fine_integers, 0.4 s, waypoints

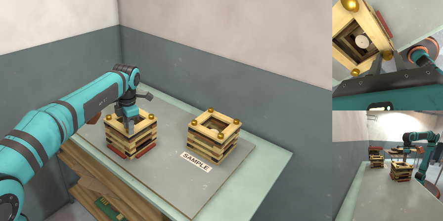R 485 219 164, 0 1 -100, -23 -97 -1, 33. Base. Camera 43 -439 789, 58 59 -57, 73 -69 2
48546,21940,16416,-31135,3689,25,3333,0,0,0

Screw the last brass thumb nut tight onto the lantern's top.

48566,21968,16409,-31445,483,48,3333,-3,-2,0
